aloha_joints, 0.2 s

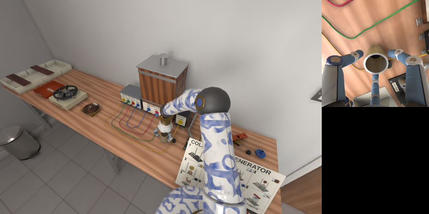R joints -2 47 22 98 -29 34 122, 547 166 866, 10 4 -99, 16 -99 -2, 65, tips 0 -40 146, 35 21 146, -35 20 146. Torso joints 579. Base. Camera 23 156 1609, 73 4 -69, 6 -100 0
[-0.038, 0.824, 0.390, 1.713, -0.506, 0.591, 2.121, 0.46, 0.000, -0.040, 0.146, 0.035, 0.021, 0.146, -0.035, 0.020, 0.146, 0.579, 0.000, 0.000, 0.000]

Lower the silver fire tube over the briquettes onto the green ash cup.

[-0.038, 0.824, 0.390, 1.713, -0.506, 0.591, 2.120, 0.40, 0.000, -0.037, 0.146, 0.031, 0.018, 0.146, -0.032, 0.019, 0.146, 0.579, 0.000, 0.000, 0.000]
